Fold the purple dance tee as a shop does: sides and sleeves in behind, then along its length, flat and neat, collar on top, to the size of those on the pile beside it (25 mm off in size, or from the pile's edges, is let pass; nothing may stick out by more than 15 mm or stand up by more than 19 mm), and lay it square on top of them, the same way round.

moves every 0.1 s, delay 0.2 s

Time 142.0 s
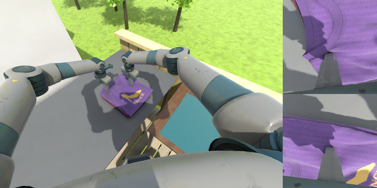C555 R477686399500600500579500439000e537584349 L430687385500600500579500439000e394582318 E488555

R500501498
hold
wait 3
R500498499 L500498499
R500496498 L500496499
R500492498 L500493499
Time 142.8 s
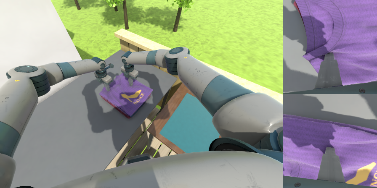C555 R477686399500600500579500439000e537585349 L431687386500600500579500439000e395582318 E488555

R500490499 L501490499
R500486499 L501486499
R500483499 L501483499
R501480499 L500480499
R501478499500500500512 L500478499500500499512
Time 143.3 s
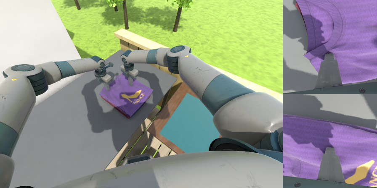C555 R476682399500600500579500439000e539582350 L431682386500600500579500439000e393579318 E488555

R501479499 L500478499
R501479500500500500527 L501480498500500500525
R501479500 L502479496
R502478500499500500518 L502478495500500500518e495485501
R502476501 L503477492
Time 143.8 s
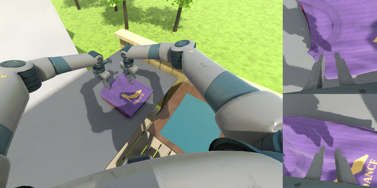C555 R477674399500600500579500439027e542577352 L431674386500600500579500439028e390574318 E488555

R503476502500500500519e504484503 L504476490500500500519
R504476503 L506475486
R504475504500500500519 L508475484500500500519
R505476505 L509475480
R505477506500500500518 L510477477499500500517
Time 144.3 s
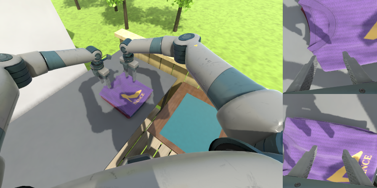C555 R477664400500600500579500439078e544570353 L433664382500600501579500439079e385567317 E488555

R507479507 L511478475
R507480507500500500515 L512480472499500500516e491485496
R508482508 L513481472
R507483508500500500512 L513483471500500499512
R507486508 L513486472
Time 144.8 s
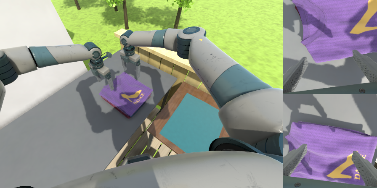C555 R480655403500600500579500439116e546565354 L437655372500600500579500439116e380560314 E488555

R506488507 L512488475
R505492505 L508492483
R503496502
hold
hold
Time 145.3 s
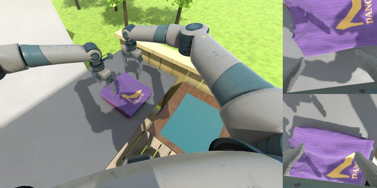C555 R482650407500600500579500439128e547563354 L442650362501600501579500439128e376557312 E488555

hold
R500500501500500501482 L499500501500500500482
R501501505501500502464 L496501504500500500464
R501502508502500503500 L493502507
R501503511503500504483 L491503510500500501483
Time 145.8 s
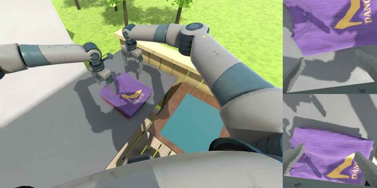C555 R482650407500600500579500439101e547564354 L441650363501600500579500439101e376558312 E488555

R500505512503500504500 L490504512
R500506513504500505482 L489505513500500500482
R500508514504500505500 L488507514
R500509515505500506482e505507500 L487509515500500500482e505504501
R500511516505500506500e503508499 L487511515
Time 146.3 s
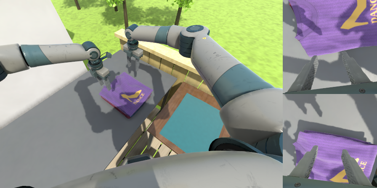C555 R482652412494600504579507439056e549566354 L437652368501600500579499439057e377559313 E488555

R501514515505500507482 L487512515500500501482
R500516514505500507500 L488514514
R500519514506500507486 L489516514501501500486
R499520513506500507500 L489519513
R499523512506500507495 L489520512501500500495
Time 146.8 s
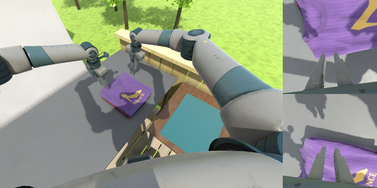C555 R482659420483598512578520440003e551571354 L431658375500600499579499439004e379563314 E488555

R498524510506500508500 L490522511
R498526509506500508500 L492523509
R499527508506500507500 L493525508
R499529506505500507500 L495525506
R498529504505500506500 L495526505500500501500
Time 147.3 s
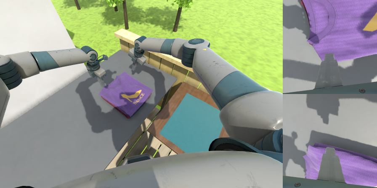C555 R481668425474595519575532442000e555580352 L427667380501600500579499439000e382570314 E488555

R498529503505500506500e500522493 L496526503e512515504
R497528502505500506500e499520493 L497525502
R498526501505500506500 L498524501
R498524500504500505500 L499522501
R498522499504500504500 L499520500
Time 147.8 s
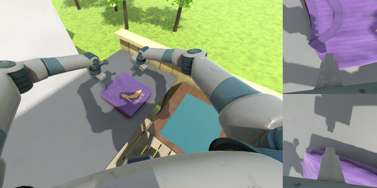C555 R480682427465590526571544445000e555589349 L425679382500600499579500439000e386576315 E488555

R498519499503500503500 L499517500
R499515499503500503500 L500514499
R500509499 L500508500
hold
hold
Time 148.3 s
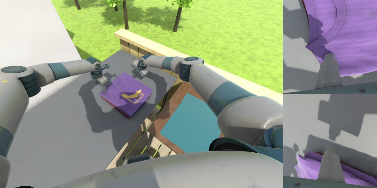C555 R479690427460587530569550447000e555596346 L425686383500600499579500439000e388581315 E488555

hold
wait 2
R500499498
R499499498
hold
hold
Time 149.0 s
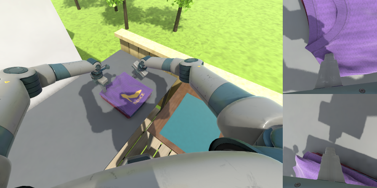C555 R480691427460587530569550448000e555596346 L425686383500600500579500439000e389581316 E488555

R499499497 L500500499
R498499495 L500501499
R497498493
R496497493 L501501500
R496496493
R496496494 L502500501
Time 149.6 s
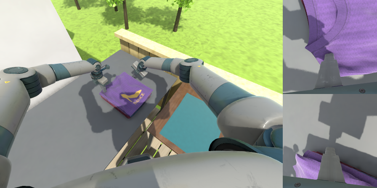C555 R478690426460587530569550448000e555596346 L425686383500600500579500439000e389581316 E488555

R497495494
R496494494 L502500501
R497493494 L502500501
R497493494 L502500501
R497493494 L502500501
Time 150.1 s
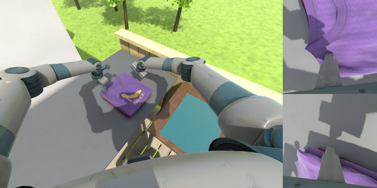C555 R477689423460587530569550448000e557594347 L425686383500600499579500439000e389581316 E488555

R497493494 L502500501
R497494495 L502500501
R498495495 L502500501
R498496497
hold
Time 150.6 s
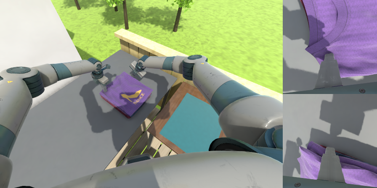C555 R475686422460587531569550448000e558593348 L426686384500600499579500439000e390582316 E488555

hold
R500499498
hold
hold
hold
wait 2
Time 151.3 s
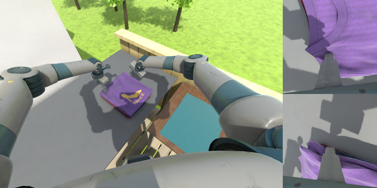C555 R475686421460587530569550448000e559592348 L426687384500600499579500439000e391582316 E488555

R501499501 L501498500
R503498502 L501496500
R504497504 L501492500
R506497506 L501489499
R507495508 L501486499
R508493508 L500484499
R507488508 L500480499
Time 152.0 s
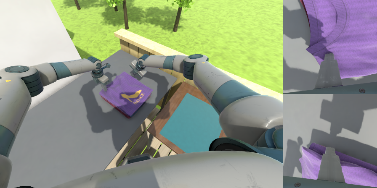C555 R477685424460587530569550448000e559592348 L426683384500600500579500439000e389580316 E488555

R507483507500500500510 L500478499500500500510e496485501
R505479504499500499500 L500479499
R504478501497500497511 L500482498500500500511
R503477498496500495500 L501483497
R502476497495500494513e491478507 L501483496500500500513
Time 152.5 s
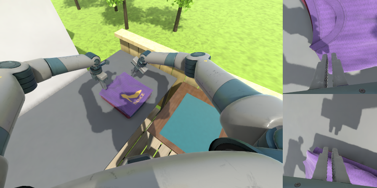C555 R479678427462588529570548447021e560589349 L426675384500600500579500439021e387575316 E488555

R502474495495500493500 L501482494
R502473494495500493515 L501481493500500500515
R502473492495500492500 L502480491
R503473491494500492515 L503479489500500500515
R503474489494500492500 L503479486
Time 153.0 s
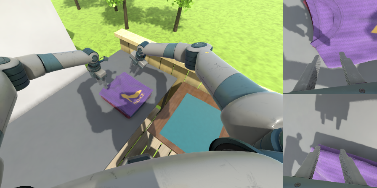C555 R480667425471593522574536443062e557579352 L427667382500600500579500439062e383570315 E488555

R503475488494500492515 L503479484500500500515e488485494
R503477486494500492500 L504480481e487485493
R503479484493500491515 L504480480500500499515e488485494
R503481483493500491500 L505481478
R502483482494500492513 L506482476500500499513
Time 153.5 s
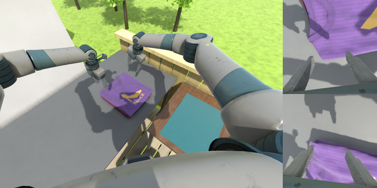C555 R481657420483598513578521441094e553571354 L428659375500600501579500439094e377564313 E488555

R503485481494501492500 L506483475
R502487480495500493512 L506484474499500500512
R502489480495500493500 L506485474
R502490481495500493509 L506486474499500500509
R502492482495500494500 L506488475500500500500
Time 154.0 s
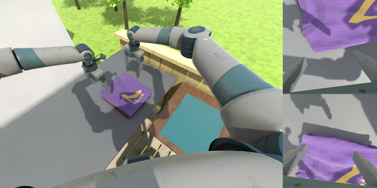C555 R482652412494600505579508439128e550566354 L430652364500600500579500439128e371559309 E488555

R501494483496500495500 L505490478
R501496488497500497500 L504493485
R501498493 L502496492
hold
hold
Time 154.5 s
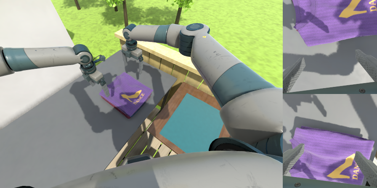C555 R482650407499600500579500439128e547564355 L432649358500600501579500439128e368557306 E488555

hold
hold
Re496498501 Le501498502
L501499499
R500498499e497502501 Le500501501
Re499505500 L501498499
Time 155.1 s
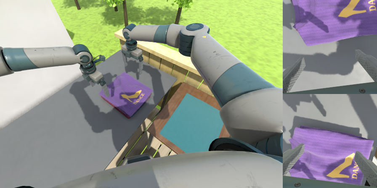C555 R482649407500600500579500439128e547562355 L432648357500600500579500439128e368555306 E488555

Re499507501 Le499506500
Re499506501 Le499507500
R501499499e500508501 Le499509499
hold
Re500510500 Le500508499
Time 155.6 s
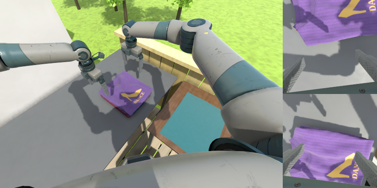C555 R482644407500600500579500439128e548559355 L432643357500600500579500439128e368552306 E488555

Re500511500 Le499509498
Re500514500 Le499514498
Re500513500 Le499514498
Re499513500 Le499513498
Re499513500 Le500512498
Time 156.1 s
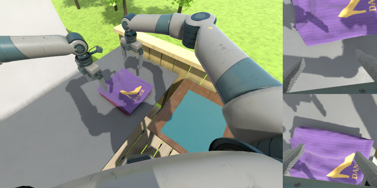C555 R482635407499600500579500439128e549554355 L432634357500600501579500439128e367547305 E488555

Re499513500 Le500513498
Re498514499 Le500513498
Re498514499 Le500514498
Re498514499 Le501513498
Re497514499 Le501514498
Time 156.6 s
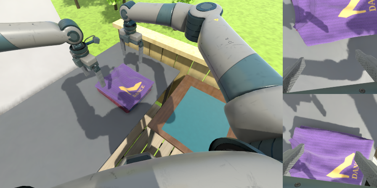C555 R482622407499600500579500439128e550547355 L432621358500600501579500439128e367540304 E488555

Re497513499 Le501513498
Re497513499 Le501513499
Re496511499 Le501511499
Re496510499 Le501510499
Re496509499 Le502509499
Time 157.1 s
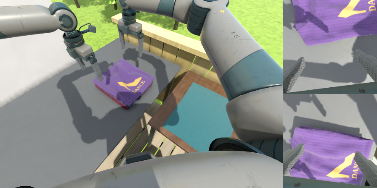C555 R482611407499600500579500439128e550541354 L432610358500600501579500439128e367534303 E488555

R501500499
Re497507499 L501500499e501506500
Le501505500
R500501498
hold
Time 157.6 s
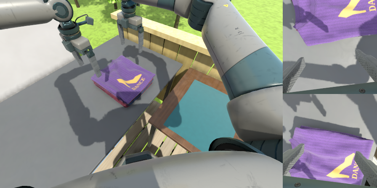C555 R482605407499600500579500439128e549538354 L432604357500600500579500439128e367531302 E488555

hold
hold
R502501499500502500500
R503501500500505501500
R504501500499508503500
R505501500498509504496
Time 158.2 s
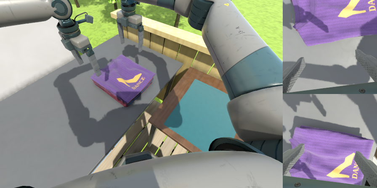C555 R482604407499600500578500438128e549537354 L432603358500600500579500439128e367530302 E488555

R505501499498510505500
R505501500498511505500
R504501500498513506500
R505502500497514506496
R505502500496514507500
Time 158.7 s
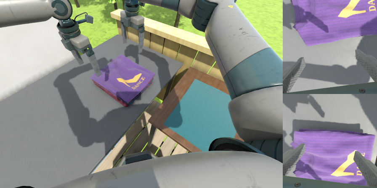C555 R484605407493600498568503427124e555539354 L432603357500600500579500439128e367530302 E488555

R505503500496515507500
R505503500495516507500
R505503500495516507496e514505500
R506503501494517507500e515506499
R505503500493517507497
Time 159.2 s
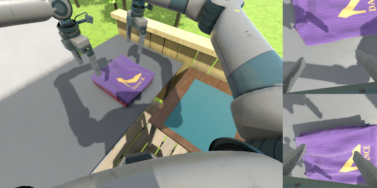C555 R486607408481598494547504412116e562543354 L432603357500600500579500439128e367530302 E488555

R505503500492518508500
R505504500492518508497
R505504501492518507500
R505504501491518507500
R504504500490519507500
